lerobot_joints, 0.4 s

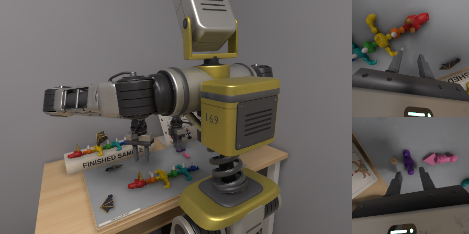R joints 73 27 -99 75 -101 70 -35, 495 -144 43, 0 0 -100, -100 7 0, 43. L joints 85 36 -108 113 -103 72 -145, 365 116 104, 0 0 -100, 71 71 0, 38. Torso joints 432. Base. Camera -405 377 516, 83 -48 -27, -51 -86 -4
{"right_j1.pos": 73.2, "right_j2.pos": 27.4, "right_j3.pos": -99.3, "right_j4.pos": 75.3, "right_j5.pos": -100.7, "right_j6.pos": 69.8, "right_j7.pos": -35.2, "right_grip.pos": 39, "left_j1.pos": 84.5, "left_j2.pos": 35.7, "left_j3.pos": -108.4, "left_j4.pos": 113.3, "left_j5.pos": -102.9, "left_j6.pos": 72.3, "left_j7.pos": -144.7, "left_grip.pos": 35, "t1.pos": 432.4, "forward.pos": 0.0, "left.pos": 0.0, "turn_left.pos": 0.0}

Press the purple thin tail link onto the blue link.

{"right_j1.pos": 71.8, "right_j2.pos": 26.6, "right_j3.pos": -99.7, "right_j4.pos": 73.7, "right_j5.pos": -101.3, "right_j6.pos": 68.5, "right_j7.pos": -35.5, "right_grip.pos": 3, "left_j1.pos": 84.5, "left_j2.pos": 35.7, "left_j3.pos": -108.4, "left_j4.pos": 113.3, "left_j5.pos": -102.9, "left_j6.pos": 72.3, "left_j7.pos": -144.7, "left_grip.pos": 35, "t1.pos": 432.4, "forward.pos": 0.0, "left.pos": 0.0, "turn_left.pos": 0.0}
